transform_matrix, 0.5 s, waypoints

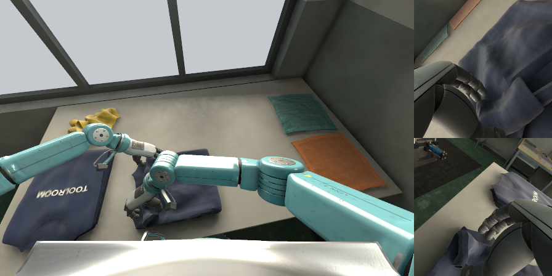R 234 198 806, -20 -5 -98, -19 98 -1, 57, tips 15 11 124, 21 83 125, 4 83 125. L 415 220 806, 0 0 -100, -19 98 0, 58, tips 15 -10 124, 21 -83 126, 4 -83 125. Base. Head 0 55. Camera 130 0 1382, 57 0 -82, 0 -100 0
right matrix: -0.961 -0.191 -0.201 0.234 -0.185 0.982 -0.049 0.198 0.207 -0.010 -0.978 0.806; gripper: 0.057; thumb: 0.015 0.011 0.124; index: 0.021 0.083 0.125; middle: 0.004 0.083 0.125
left matrix: -0.982 -0.189 0.003 0.415 -0.189 0.982 0.002 0.220 -0.003 0.001 -1.000 0.806; gripper: 0.058; thumb: 0.015 -0.010 0.124; index: 0.021 -0.083 0.126; middle: 0.004 -0.083 0.125
base: 0.000 0.000 0.000
head: 0.001 0.959

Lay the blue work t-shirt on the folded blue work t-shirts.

right matrix: -0.960 -0.192 -0.202 0.235 -0.186 0.981 -0.048 0.192 0.208 -0.009 -0.978 0.825; thumb: 0.015 0.010 0.124
left matrix: -0.982 -0.190 0.004 0.416 -0.190 0.982 0.002 0.214 -0.004 0.001 -1.000 0.825; index: 0.021 -0.084 0.125; middle: 0.004 -0.084 0.125
head: 0.003 0.957
